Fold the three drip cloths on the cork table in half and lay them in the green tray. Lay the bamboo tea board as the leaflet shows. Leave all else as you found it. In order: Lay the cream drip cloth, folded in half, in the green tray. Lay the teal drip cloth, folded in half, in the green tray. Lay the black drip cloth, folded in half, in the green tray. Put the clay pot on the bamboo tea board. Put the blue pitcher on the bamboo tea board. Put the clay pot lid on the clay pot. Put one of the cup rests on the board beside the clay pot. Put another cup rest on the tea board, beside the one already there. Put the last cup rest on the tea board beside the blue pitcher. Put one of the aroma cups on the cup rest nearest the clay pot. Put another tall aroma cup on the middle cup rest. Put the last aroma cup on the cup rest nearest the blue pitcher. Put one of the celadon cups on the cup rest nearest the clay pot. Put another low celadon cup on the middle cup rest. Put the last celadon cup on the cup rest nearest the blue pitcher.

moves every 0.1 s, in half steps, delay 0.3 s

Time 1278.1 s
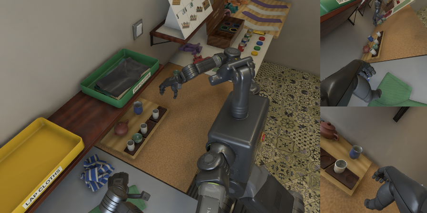C546 R515732504497600502410497543064t515507624i521586625m504587626r487587622l472589609e604691536 L466726356499599510508510401046t515484624i521423625m504422625r487422622l472420609e526673279

R539508574
R539508574
R539508574500502500500
R539510574
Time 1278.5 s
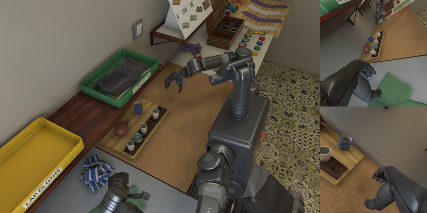C546 R523734518497600502411497545064t515507624i521586625m504587626r487587622l472589609e619690534 L466726356499599510508510401046t515484624i521423625m504422625r487422622l472420609e526673279

R538510573500502500500
R538510573500502500500
R539510574
R539510574502502501500i500501500l500501500
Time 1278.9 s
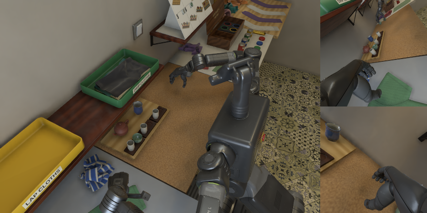C546 R530736533497600501411497546064t515507624i521586625m504587626r487587622l472589609e631688532 L466726356499599510508510401046t515484624i521423625m504422625r487422622l472420609e526673279

R538510573502504501500
R538510573
R536508575500502500500
R538510576500502500500m500501500
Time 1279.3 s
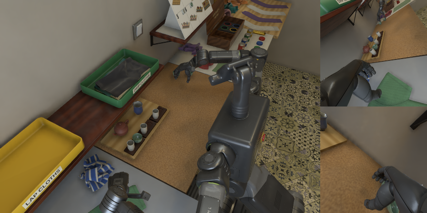C546 R538738547497600502412497547065t515507624i521587625m504587626r487587622l472590609e638687529 L466726356499599510508510401046t515484624i521423625m504422625r487422622l472420609e526673279

R536510575500504500500
R536510572
R531508566
R526508555500502500500
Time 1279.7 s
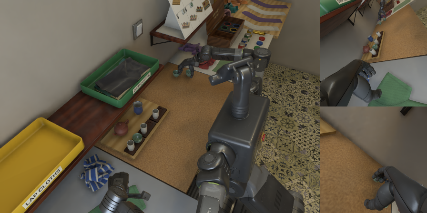C546 R545740562497600502413497548065t515507625i521587625m504587626r487587622l472590609e642686527 L466726356499599510508510401046t515484624i521423625m504422625r487422622l472420609e526673279

R519506542
R514504531
R508502516
hold
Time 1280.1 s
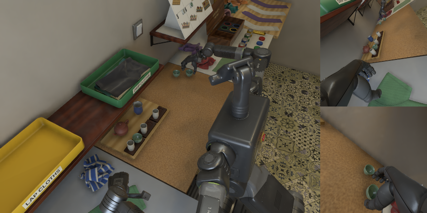C546 R551742574497600501413497550065t515507625i521587625m504587626r487587622l472590609e643686527 L466726356499599510508510401046t515484624i521423625m504422625r487422622l472420609e526673279

hold
hold
hold
hold
hold
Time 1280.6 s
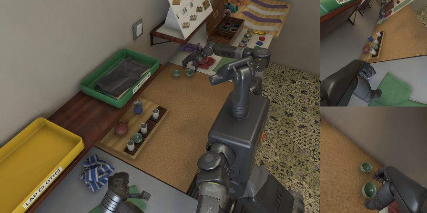C546 R553743577497600502413497550065t515507625i521587625m504587626r487587622l472590609e642686527 L466726356499599510508510401046t515484624i521423625m504422625r487422622l472420609e526673279

R497498498
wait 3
R500504500
R499508502
R499512502m500499500
R498514499i500499500l501499500
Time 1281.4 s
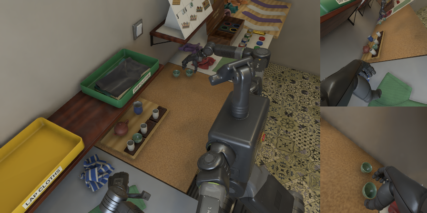C546 R552743577497600502413497550065t515507625i521587625m504587626r487587622l472590609e642686527 L466726356499599510508510401046t515484624i521423625m504422625r487422622l472420609e526673279

R498516499
R500516500r500499500
R499514502t500501500
R500514500
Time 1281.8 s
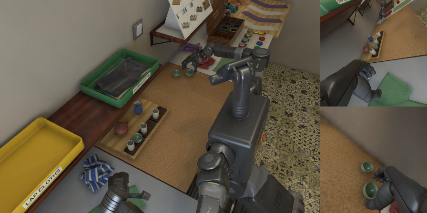C546 R552745577497600502413497550065t515507625i521587625m504587626r487587622l472589609e642686527 L466726356499599510508510401046t515484624i521423625m504422625r487422622l472420609e526673279

R500510500
R500506500
hold
hold
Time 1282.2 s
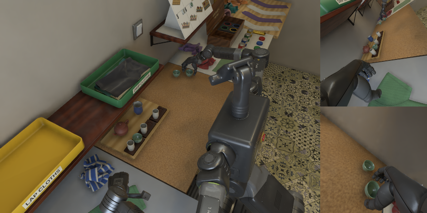C546 R552748577497600502413497550064t515507624i521586625m504587626r487587622l473589609e641687527 L466726356499599510508510401046t515484624i521423625m504422625r487422622l472420609e526673279

hold
Rt500502500i500497500m500497500r500497500l500497500
Rt500503500i500498500m500499500
Rt500508500i499496500m500498499
R500500500t500501500i500499500
Rt500505500i500496500m500497500r500497500l500497500
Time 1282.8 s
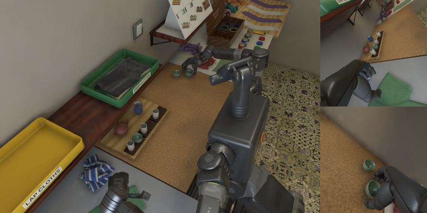C546 R552749577497600502413497550062t515508625i521585625m504585626r487585622l473587609e641687527 L466726356499599510508510401046t515484624i521423625m504422625r487422622l472420609e526673279

Rt500501500i500498500r500498500
Ri500499500m500499500r500498500
Rt500507499i500496500m500498500r500499500
Rt500502500i500497500m500497500r500497500l500497500
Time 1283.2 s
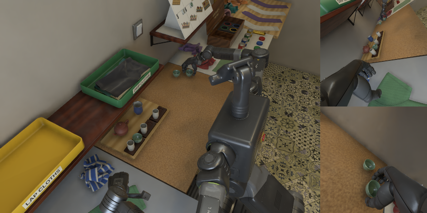C546 R552750578497600502413497550054t515513625i521581625m504583625r487583622l473584609e641687527 L466726356499599510508510401046t515484624i521423625m504422625r487422622l472420609e526673279

Ri500498500m500499500r500496500
Rt500505500i500496500m500497500r500494500l500495500
Rt501512498i500494499m500496499
Rt500502500i500497500m500495500
Rt500501500m500499500r500497500l500497500
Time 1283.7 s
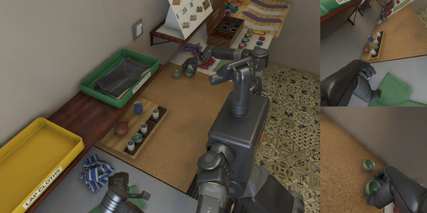C546 R552750577497600502413497550048t515516624i521578625m504580625r487579622l473581609e641687527 L466726356499599510508510401046t515484624i521423625m504422625r487422622l472420609e526673279

Rt500506500i500496500m500498500
Rt501514498i500494499m500498499
Rt501515497i500493499m500497499
Rt500514497i499492499m500494499r500498500l500498500
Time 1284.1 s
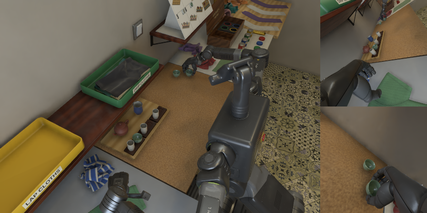C546 R552750577497600502413497550045t515518624i521576625m504578625r487575622l473577609e641687527 L466726356499599510508510401046t515484624i521423625m504422625r487422622l472420609e526673279

Rt500510498i499493499
Rt499508499i499494499l500498500
Rt499507499i500495499m501496499
Rt499506499i500497500
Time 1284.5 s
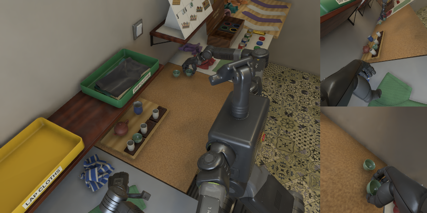C546 R552750577497600502413497550040t516521624i521575625m504579625r487573622l473574609e641687527 L466726356499599510508510401046t515484624i521423625m504422625r487422622l472420609e526673279

Rt499505499i500498500m501498500
Rt499504499i499499500m500498500
hold
Rt500504500
